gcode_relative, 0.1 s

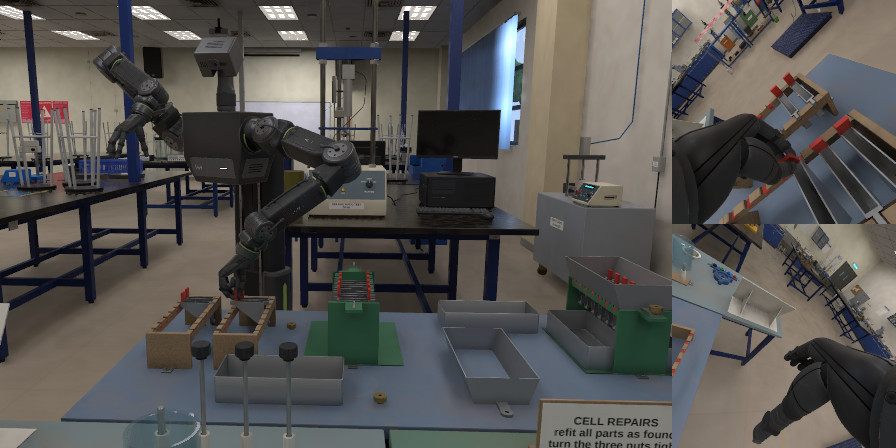R 411 -25 496, 0 0 -100, 100 0 0, 81, tips 13 -10 103, 18 89 104, 3 90 105, -11 90 102, -24 88 86. L 363 321 128, -7 11 -99, -51 85 13, 2, tips 13 -32 104, 20 -46 105, 5 -46 105, -8 -33 53, -18 -33 48. Base. Camera 1379 1298 562, -83 -53 -17, -54 84 1

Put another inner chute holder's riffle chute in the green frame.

T2 G91 G1 X-1.7 Y1.7 Z27.1 A0.4 B0.3 C0.0 S0.0
T2 M100 (ring) 0.0 0.0 -1.1
T2 M100 (little) -0.2 -0.1 -1.1
